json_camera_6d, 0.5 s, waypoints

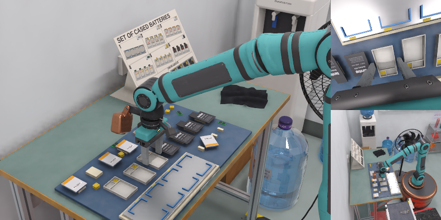R -42 145 1332, 0 85 53, -56 43 -70, 60. Camera 863, 0 -85 -53
{"arm": {"position": [-0.042, 0.145, 1.332], "rotation": [0.827, 0.298, -0.477, -0.563, 0.432, -0.704], "gripper": 0.060}}

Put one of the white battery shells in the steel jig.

{"arm": {"position": [-0.042, 0.152, 1.337], "rotation": [0.826, 0.300, -0.476, -0.563, 0.432, -0.705], "gripper": 0.060}}
